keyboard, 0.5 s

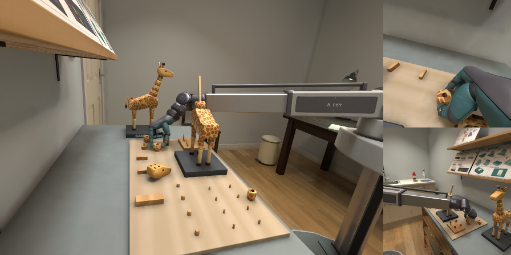R -116 317 765, 5 90 -42, -99 0 -11, 13, tips 15 23 122, 15 69 123, 6 33 80, -8 29 72, -17 30 63. Camera 354, 3 28 96, 100 -10 0

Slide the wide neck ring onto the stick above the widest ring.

> d17 r71 w1 k2 l1 x13 middle 0 0 -3 ring 0 0 -1 little -1 1 -1
